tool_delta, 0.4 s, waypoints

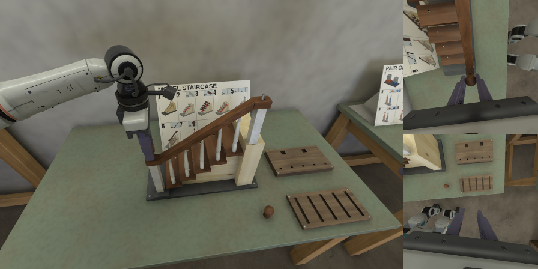R 412 281 195, 0 100 0, 99 0 -10, 38. L -154 402 355, 0 100 0, 19 0 -98, 29. Base. Head 6 43. Camera 1359, 0 68 73, 100 0 0

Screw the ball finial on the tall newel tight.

R500500500 L500500499500500540471 E500501
